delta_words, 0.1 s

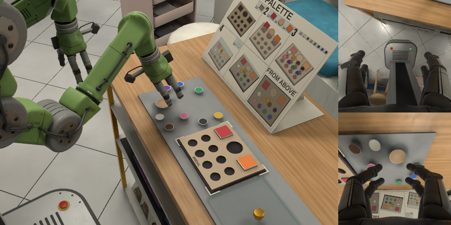R -12 737 865, 31 94 14, -42 0 91, 53, tips 18 -34 147, 18 34 146, -18 33 146, -18 -34 146. L -283 693 905, 0 100 0, 55 0 -84, 126, tips 18 74 147, 18 -74 147, -18 -74 147, -18 74 147. Base. Camera 803, -1 69 72, 100 2 0

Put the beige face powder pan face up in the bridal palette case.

R left 7 down 12 away 8 tipaway 0 close 1t500499500i500500500m500500500r500500500 L right 0 tipaway 0 B500500500
